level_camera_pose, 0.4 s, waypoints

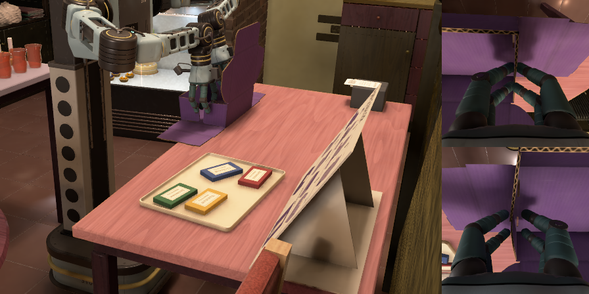R -32 529 1555, 10 99 -4, 39 0 92, 18, tips 18 -17 130, 19 17 130, -19 18 130, -19 -17 130. L 48 518 1769, 32 94 -13, 37 0 93, 0, tips 19 6 130, 19 -7 131, -19 -8 131, -19 1 126. Base. Camera 1366, 1 39 92, 100 -3 0
R492632639510599496539500592018t500500500i500500500m500500500r500500500 L512629692532594487537500593000t500500500i500500500m500500500r500500500 B500500500

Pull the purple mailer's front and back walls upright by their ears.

R491632639504600498539500592016t500503501i500497500m500496500r500503500 L513631692531594488537500593000t500486493i500522488m500522488r500486492
